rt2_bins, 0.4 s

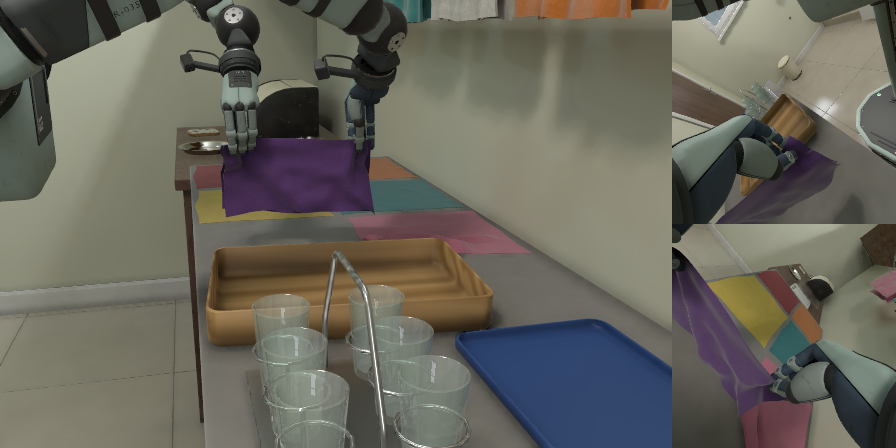R 572 68 166, 0 0 -100, 13 99 0, 0, tips 12 33 104, 18 40 105, 2 40 106, -9 35 101. L 384 94 167, -1 0 -100, 14 99 0, 0, tips 15 -39 101, 16 -51 105, 3 -37 105, -10 -36 100. Base. Camera 243 -877 342, 28 91 -29, 95 -30 0

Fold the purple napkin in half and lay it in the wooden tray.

0 142 93 132 127 127 123 255 128 128 128 128 128 128 128 128 128 128 128 128 147 96 131 128 129 123 254 128 128 128 128 128 128 128 128 128 128 128 128 128 128 128
